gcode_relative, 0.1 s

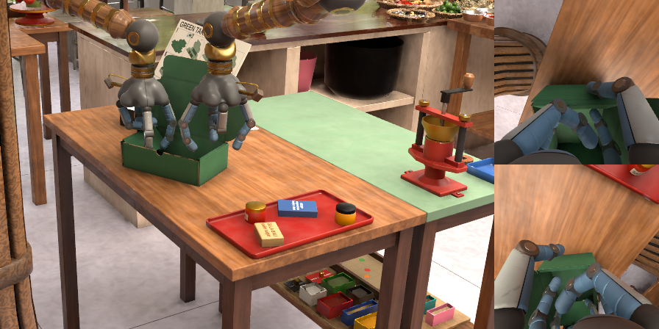R 568 -33 105, 0 0 -100, -82 57 0, 86, tips 0 -45 179, -25 0 113, 0 60 179, -60 0 179. L 525 201 53, 0 0 -100, 50 87 0, 80, tips 0 40 179, -25 0 113, 0 -60 179, -53 1 183. Base. Camera -630 -1225 724, 69 63 -37, 68 -73 4

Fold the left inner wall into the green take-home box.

T1 G91 G1 X0.0 Y0.0 Z0.0 A0.0 B0.0 C0.0 S85.9
T2 G91 G1 X0.1 Y0.5 Z-1.2 A0.0 B0.0 C0.0 S77.7
